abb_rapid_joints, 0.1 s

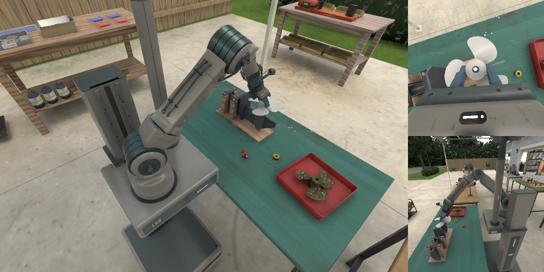R joints -75 44 31 94 -67 33 -108, 26 656 967, 13 49 -86, 97 -25 1, 46. Torso joints 557. Base. Camera 495 -120 1590, -55 45 -71, 64 76 -1
MoveAbsJ [-75.1,43.7,31.3,94.3,-67.2,33.2,-107.6], vmax, fine, tool0;
g_MoveTo 46.2;
Set_torso [557.0];
Set_base [0.0,0.0,0.0];

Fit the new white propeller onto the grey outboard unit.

MoveAbsJ [-76.3,44.9,29.5,94.8,-69.6,31.4,-104.7], vmax, fine, tool0;
g_MoveTo 36.0;
